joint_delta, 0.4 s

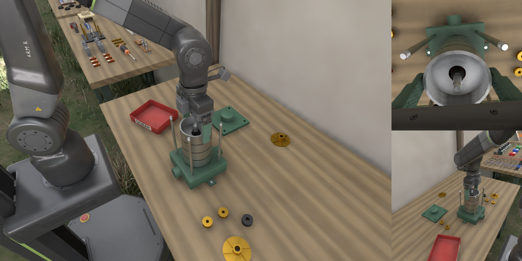R joints 16 24 101 0 55 -17, 422 -175 176, 0 0 -100, 1 -100 0, 95. Torso joints 433. Camera 206 -574 604, 34 63 -70, 86 -51 -4

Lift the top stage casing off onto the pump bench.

R499489491500521501487
